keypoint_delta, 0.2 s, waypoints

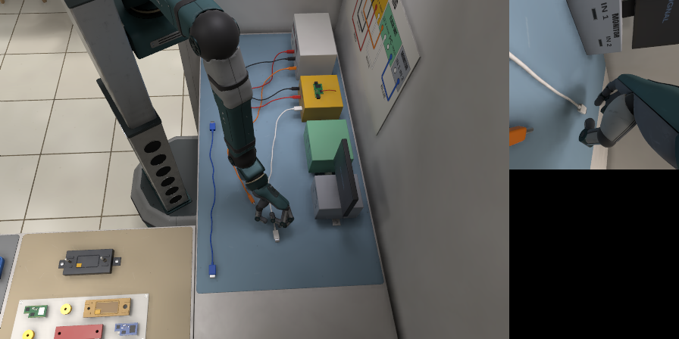R 65 1043 362, -13 78 -62, 95 -8 -29, 18, tips 17 24 107, 17 70 108, 6 43 74. Base. Camera 1076, 1 88 47, 100 -1 0

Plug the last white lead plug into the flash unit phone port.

R500512480487481483497487485t500500500i500500500m500500500 B500500500
